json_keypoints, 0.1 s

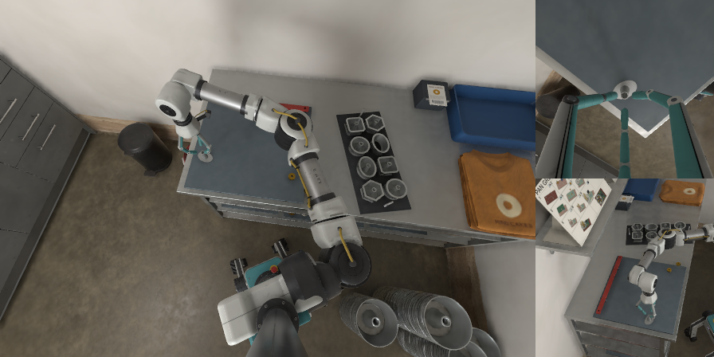R 636 56 85, 0 0 -100, -94 33 0, 32, tips 0 -22 199, 19 11 200, -19 11 200. Base. Camera 120 -25 913, 33 -14 -93, -38 -92 0
{"arm": {"points": [635.6, 55.6, 205.2, 660.6, 47.3, 85.3, 611.6, 64.3, 85.1], "thumb": [0.0, -22.3, 199.4], "index": [19.2, 11.4, 199.7], "middle": [-19.4, 11.1, 199.5]}, "base": [0.0, 0.0, 0.000]}

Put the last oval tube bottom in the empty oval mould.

{"arm": {"points": [635.8, 55.1, 182.1, 660.6, 46.8, 62.2, 611.9, 63.7, 62.1], "thumb": [0.0, -22.2, 199.4], "index": [18.6, 11.0, 199.6], "middle": [-19.5, 11.0, 199.5]}, "base": [0.0, -0.1, 0.000]}
